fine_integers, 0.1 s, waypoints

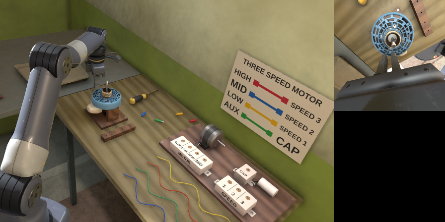R 643 -11 158, 2 -1 -100, -85 -52 -1, 13. Base. Camera -387 -394 869, 80 5 -60, 17 -98 14
64309,-1115,15753,-27356,15388,-317,1316,0,0,0

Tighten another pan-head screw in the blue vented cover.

64090,-1450,13171,-26074,17360,-285,1316,37,55,0
